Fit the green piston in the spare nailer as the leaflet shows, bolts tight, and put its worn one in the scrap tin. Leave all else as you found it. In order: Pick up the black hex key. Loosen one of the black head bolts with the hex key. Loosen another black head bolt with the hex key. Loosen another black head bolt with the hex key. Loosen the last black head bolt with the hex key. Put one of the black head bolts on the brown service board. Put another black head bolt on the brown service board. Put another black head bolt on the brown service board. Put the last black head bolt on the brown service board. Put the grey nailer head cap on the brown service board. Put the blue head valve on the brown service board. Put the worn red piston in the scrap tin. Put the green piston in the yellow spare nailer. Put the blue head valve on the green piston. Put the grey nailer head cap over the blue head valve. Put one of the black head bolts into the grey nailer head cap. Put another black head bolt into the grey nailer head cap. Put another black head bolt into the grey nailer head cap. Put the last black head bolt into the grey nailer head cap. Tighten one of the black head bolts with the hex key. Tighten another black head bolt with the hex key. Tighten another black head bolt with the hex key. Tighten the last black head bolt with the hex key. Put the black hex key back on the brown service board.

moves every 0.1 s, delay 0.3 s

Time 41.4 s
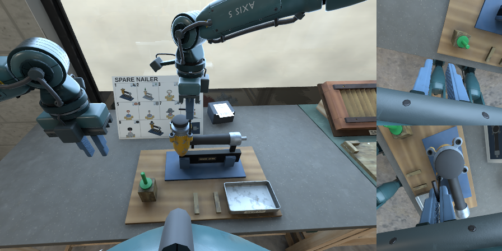C542 R500574342500600500506500600004e558494300 L444581311500600500600500505024e378540278 E497542

R500501499500452500500
R500501500499443500500e509512507
R501501500499442501500
R501501500500442501500 L500500500
R501501500500442501500
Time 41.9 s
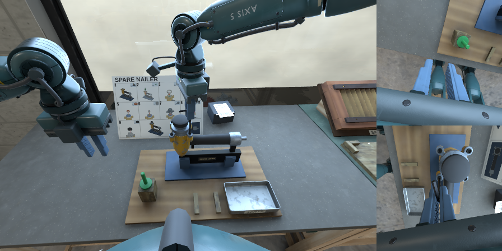C542 R500574341500600500453500588004e561498302 L444581311500600500600500505024e378540278 E497542

R501501500500442501500
R501501500500441501500
R501501500500442501500e506511505
R501501500500442500500
R501501500500442500500
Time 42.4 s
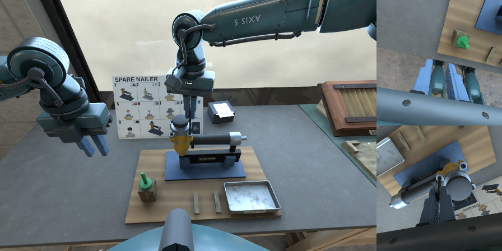C542 R501574341500600500401500511004e565504305 L444581311500600500600500505024e378540278 E497542

R501501500500443501500
R501501500500443501500
R500501500500442500500e503509503
R501501500500442500500
R500501501499443500500
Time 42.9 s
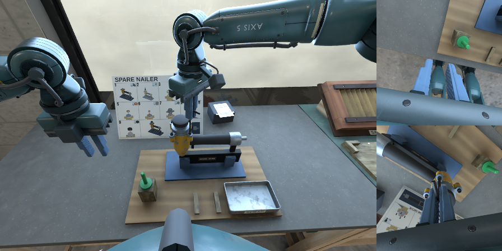C542 R501574341500600501453500412004e568511309 L444581311500600500600500505024e378540278 E497542

R500501501499443500500
R500501500500442500500e500508503
R501501501500442501500
R500501500500442500500
R500501501500443500500
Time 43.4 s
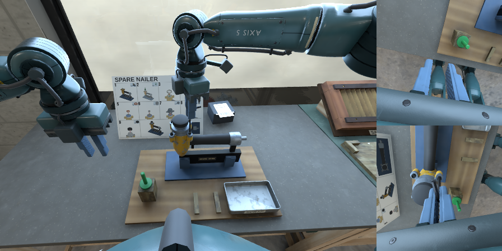C542 R501574342500600500555500416004e569516310 L444581311500600500600500505024e378540278 E497542

R500501500500447500500e501505501
R500497500500466500500
R500494500500487500500
R500492500
R500492500500504500500
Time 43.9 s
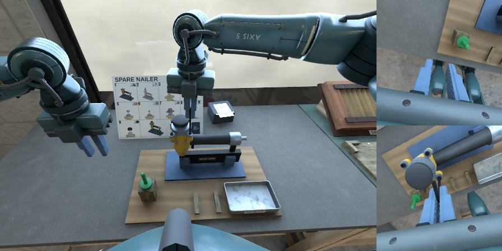C542 R501574342500600500600500494004e570519311 L444581311500600500600500505024e378540278 E497542

R500494500500523500500
R499495499500543500500
R497497497500553499500
R496499495500555499500
R496499495500555500500e495488497
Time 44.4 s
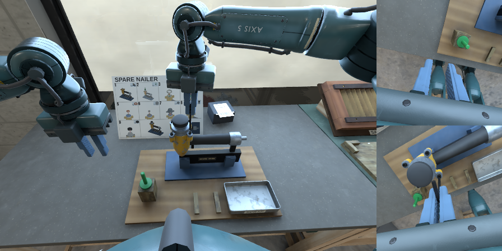C542 R501571341500600500593500464004e569517310 L444581311500600500600500505024e378540278 E497542

R494499494500555500500e495487496
R493499495500555500500e493487496
R491499495500555500500
R490499496500555500500
R488498497500555499500
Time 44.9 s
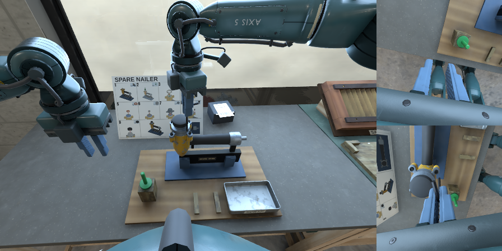C542 R498570339500600500517500401004e566511309 L444581311500600500600500505024e378540278 E497542

R488499499500555499500
R489499500500555500500
R489499502500555500500e486489495
R490498504500555500500e484488494
R491498504500555500500e485490495
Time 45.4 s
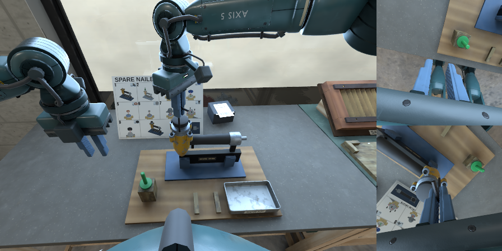C542 R492569338500600500425500434004e560506307 L444581311500600500600500505024e378540278 E497542

R492499504500555500500e486491495
R493500504500555499500e485491494
R495499504500553499500e486491494
R497499503500548500500e490492494
R498499502500541500500
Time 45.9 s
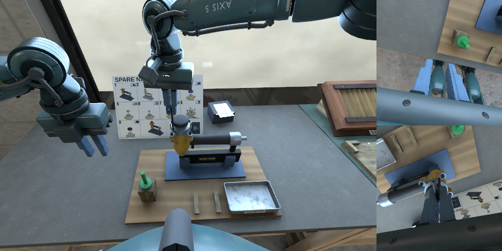C542 R487569339500600500402500521004e553501305 L444581311500600500600500505024e378540278 E497542

R500500501500529500500
R500500501500518500500
R500500500500509500500
R500500500500504500500
hold
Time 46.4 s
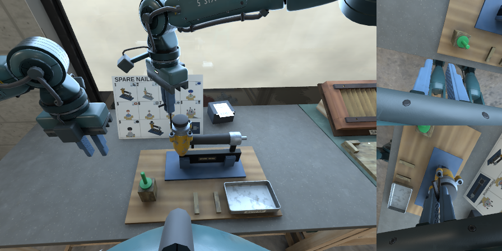C542 R486568341500600500441500581004e548497302 L444580311500600500600500505024e378540278 E497542

hold
hold
R500509500
R499517499500501500500
R499515499
R499507500
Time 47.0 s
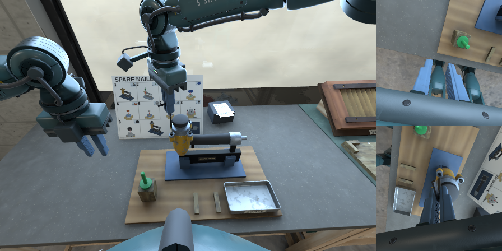C542 R486568341500600500446499584004e548497302 L444580311500600500600500505024e378540278 E497542

R500505500
R500505500
R500504500
hold
hold
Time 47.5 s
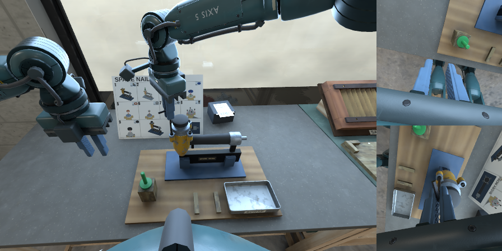C542 R486574341500600500447500585004e548499303 L444580311500600500600500505024e378540278 E497542

R500502500500478500500
R500501500500456500500
R500501500499447500500
R501501501499447501500
R501501500500446501500e508509506
R501501500500446501500
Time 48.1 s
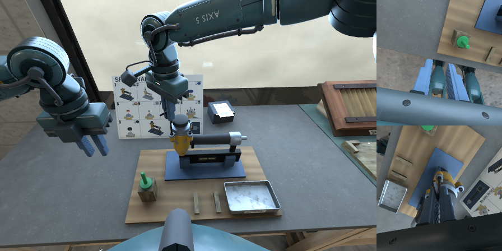C542 R486575340500600500418500557004e549502305 L444580311500600500600500505024e378540278 E497542

R501501500500447501500
R501501500500447501500
R501501500500447501500
R500501500500447500500
R500501501500447500500e502509504
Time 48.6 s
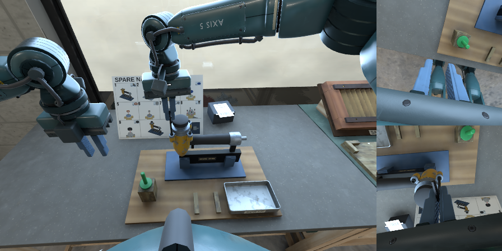C542 R486575341500600500404500472004e552507308 L444581311500600500600500505024e378540278 E497542

R500501501500447500500
R501501501500447501500
R501501501500447501500
R500501501500447500500
R500501501500447500500e498507503
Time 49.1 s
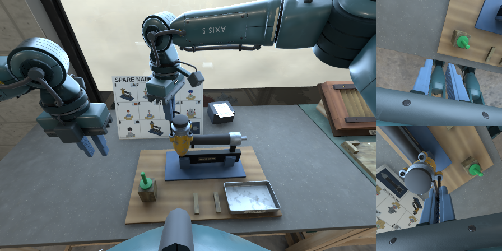C542 R486575341500600501480501402004e555513311 L444581311500600500600500505024e378540278 E497542

R500501501500447500500
R500501501500447500500
R500501501500447500500
R500501501500447500500
R500501501500447501500e500505502
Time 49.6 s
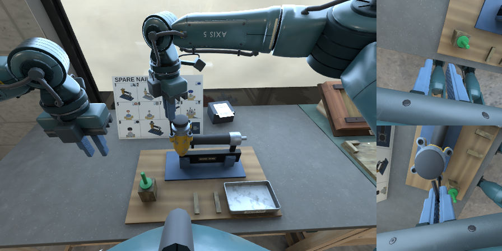C542 R486575341500600500564500423004e556517312 L444581311500600500600500505024e378540278 E497542

R500501501500447501500
R499501501500448500500
R499500501500451500500
R500497501500469500500
R500493500501492500500
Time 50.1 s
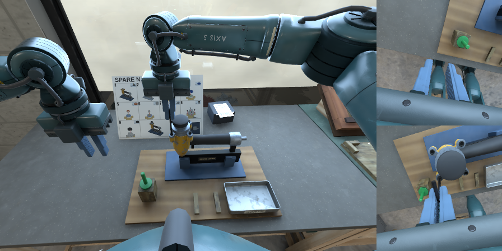C542 R486575341500600500598500521004e556521313 L444581311500600500600500505024e378540278 E497542

R501493500501520500500
R501497500500543500500
R501500500500553500500
R500500500500554499500e499490497
R499500499500554499500
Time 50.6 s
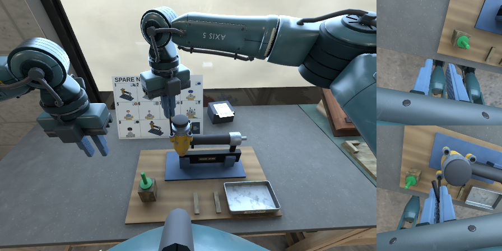C542 R486573341500600500590500544004e556521313 L444581311500600500600500505024e378540278 E497542

R500500499500555500500
R501500500500555500500
R502500501499554500500
R501500499500554500500e499489496
R500500499500554500500
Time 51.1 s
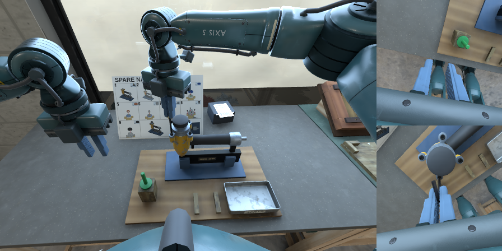C542 R486573341500600500580500439004e556517312 L444581311500600500600500505024e378540278 E497542

R499500499500555499500
R499500500500555499500
R500500499500554500500
R500500499500554500500
R500500499500555499500
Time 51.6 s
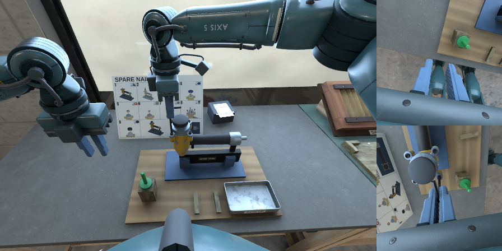C542 R486573341500600500501500400004e555512310 L444580311500600500600500505024e378540278 E497542

R499500500500555499500e494487494
R500500500500554500500
R500499500500554500500
R499500500499554499500
R498500500500555499500
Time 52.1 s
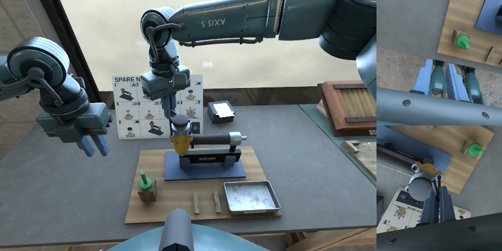C542 R486573340500600500415500447004e553507308 L444581311500600500600500505024e378540278 E497542

R499500500500555499500
R500500500500554500500e492487491
R500500500500554500500
R499500500500554499500
R499500500500554499500
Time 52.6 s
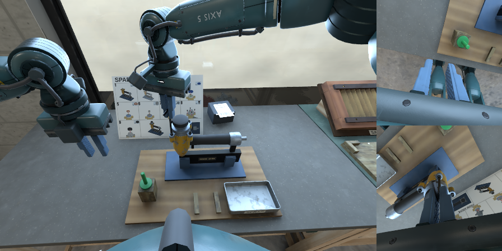C542 R486573341500600500410500544004e550502305 L444581311500600500600500505024e378540278 E497542

R501500501500551500500
R501501500500532500500
R500503500500512500500
R499505500
R500506500
